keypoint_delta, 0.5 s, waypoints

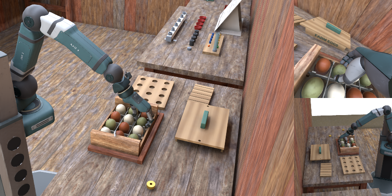R 28 803 1090, 9 98 16, 85 1 -53, 42, tips 15 18 125, 21 74 125, 4 75 126. Base. Camera 858, 3 54 84, 100 -6 0

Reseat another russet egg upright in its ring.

R496461500503498501495500505t500501500i500500500m500500500 B499500500
